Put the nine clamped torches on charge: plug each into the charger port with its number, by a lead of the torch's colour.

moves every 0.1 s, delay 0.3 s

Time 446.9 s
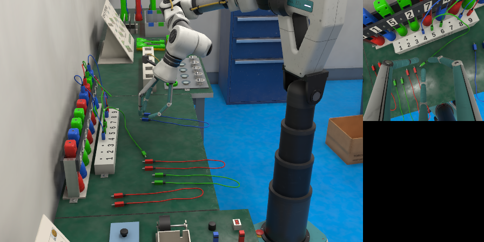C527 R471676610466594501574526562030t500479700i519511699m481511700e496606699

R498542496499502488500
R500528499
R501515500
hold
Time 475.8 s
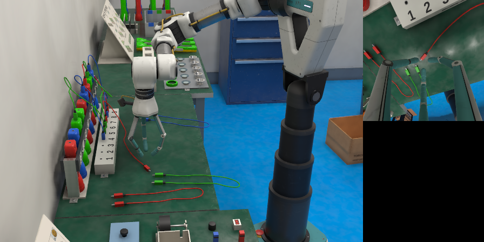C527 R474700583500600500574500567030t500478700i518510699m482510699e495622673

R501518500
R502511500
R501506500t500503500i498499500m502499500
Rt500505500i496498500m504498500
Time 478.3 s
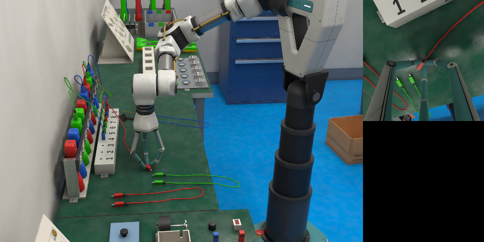C527 R474709585500600500574500568005t500487699i506505697m496506697e496625674

R486437520502490519500t500523491i489486493m510483493
R484441524504485528500t500525490i487484492m513481491
R482446526506482534500t500527489i484482491m515479490
R479451528508480537500t500526489i483481490m517478489
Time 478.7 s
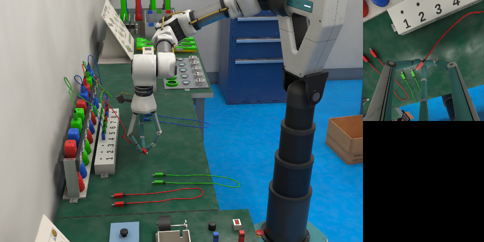C527 R469691590491600500570506571006t500486699i506504697m495505698e494618680

R476456529510480538500m516478489
R473460531513481539500i485481490
R470465531515482539500t500525490i488483492m513480491
R467470531517483539500t500527489i486482491m516479489
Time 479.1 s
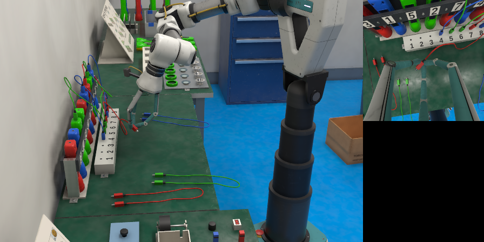C527 R460675599454589501548523585005t500486699i505504697m495504698e494612689

R465473532518485539500
R460477533521486536500
R456480534523487532500t500521492i495486495m507484494
R449483535526487523500i496486496m506485495
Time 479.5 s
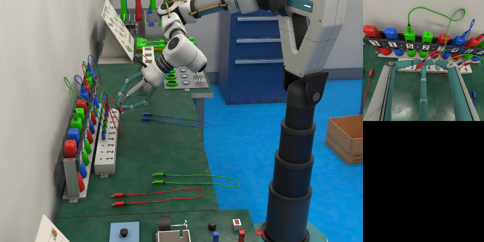C527 R447663609421561503520522595005t500486699i505503697m494504698e496609697

R444486536527487513500
R444492532524490506500t500522492
R448497527519492502500
R458503519
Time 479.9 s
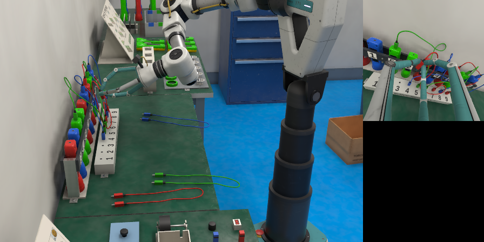C527 R430656620407536503503499600006t500485699i506503697m494504698e499605705

R468505512506498500500
R481504506
hold
hold
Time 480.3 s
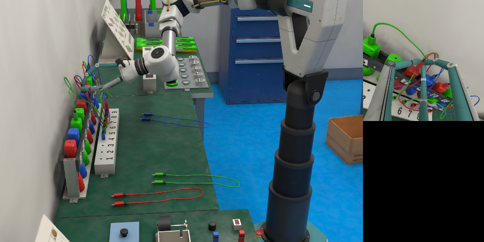C527 R415656628406534502496482598006t500485699i506503698m494504698e500601709

hold
hold
R501506498499500500500
R500513498498500500500
R499515499
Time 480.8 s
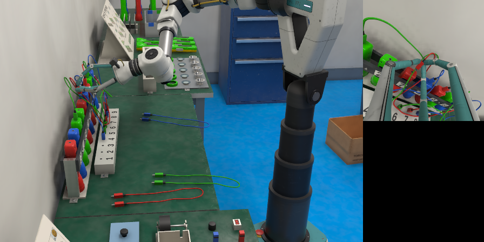C527 R413657629406534503496481598006t500485699i506503698m494504698e500601709

R497513500
R498510501
R500509501t500523491
R503506500
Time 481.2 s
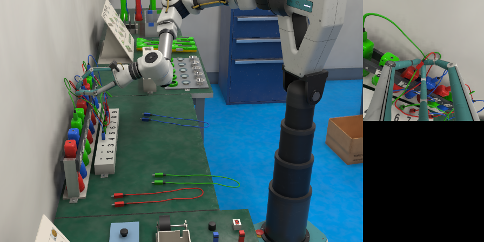C527 R412661628406534502496483598006t500485699i506503698m494504698e500603708

R506505500500500499500t500525490i492484494m509483493
R507504500500500497500t500526489i489482492m512481492
R507503500500500496500t500528488i486481490m514479490e500494503
R507502501500500495500m512479491
